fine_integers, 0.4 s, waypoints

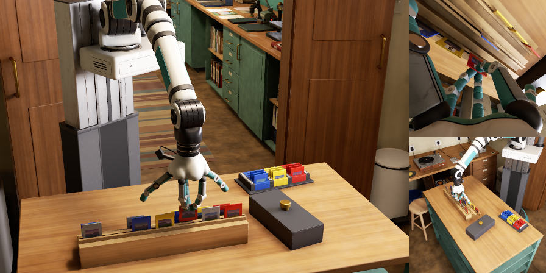R 688 -282 130, 0 0 -100, 74 67 0, 149, tips 0 -119 127, 7 -2 145, 69 95 129, -6 10 147, -9 -3 146. Base. Camera 1633 -1193 858, -65 66 -38, 72 70 0
68813,-28232,13044,12710,28719,-62,14863,0,-11874,12695,692,-192,14477,6894,9457,12942,-581,954,14700,-931,-315,14641,0,0,0

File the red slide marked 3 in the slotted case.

68038,-20641,15111,12718,28662,15,14473,0,-11786,12773,145,-52,14148,6934,9481,12957,-381,304,14400,-377,-40,14297,11,11,5
